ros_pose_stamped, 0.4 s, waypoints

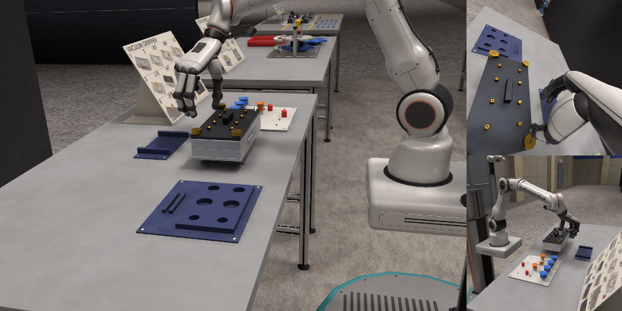R 656 -45 109, -1 0 -100, 52 86 0, 70, tips 26 24 177, 34 115 178, 9 115 178, -14 57 94, -30 56 84. Base. Camera 252 1203 468, 23 -90 -37, -97 -23 -4
pose: {position: {x: 0.6556, y: -0.0455, z: 0.1091}, orientation: {x: -0.268, y: -0.963, z: 0.000, w: 0.003}}
gripper: {position: 0.0700}
thumb: {thumb_x: 0.0261, thumb_y: 0.0239, thumb_z: 0.1766}
index: {index_x: 0.0339, index_y: 0.1150, index_z: 0.1779}
middle: {middle_x: 0.0093, middle_y: 0.1153, middle_z: 0.1776}
ring: {ring_x: -0.0138, ring_y: 0.0569, ring_z: 0.0939}
little: {little_x: -0.0301, little_y: 0.0558, little_z: 0.0844}
base: {forward: 0.0000, left: 0.0000, turn_left: 0.000}

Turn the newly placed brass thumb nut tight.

pose: {position: {x: 0.6419, y: -0.0754, z: 0.1079}, orientation: {x: -0.265, y: -0.964, z: -0.001, w: 0.000}}
gripper: {position: 0.0750}
thumb: {thumb_x: 0.0174, thumb_y: 0.0181, thumb_z: 0.1764}
index: {index_x: 0.0339, index_y: 0.1142, index_z: 0.1780}
middle: {middle_x: 0.0093, middle_y: 0.1144, middle_z: 0.1776}
ring: {ring_x: -0.0138, ring_y: 0.0571, ring_z: 0.0930}
little: {little_x: -0.0305, little_y: 0.0558, little_z: 0.0831}
base: {forward: 0.0003, left: 0.0000, turn_left: 0.000}
